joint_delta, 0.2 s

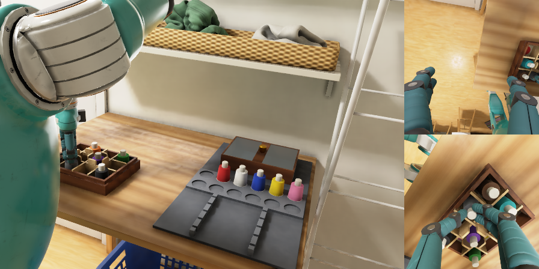R joints 118 22 -112 100 97 -50 57, 378 48 69, 4 2 -100, 76 64 4, 9, tips 0 -16 146, 12 9 146, -12 12 146. L joints 118 86 -110 110 -75 71 -48, 441 327 209, 0 0 -100, 0 -100 0, 126, tips 0 75 145, 12 -74 147, -12 -74 147. Torso joints 460. Base. Camera -318 -494 498, 90 22 -38, 27 -96 8

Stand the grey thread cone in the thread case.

R500500500500500500500506t500497500i500504500m500503500
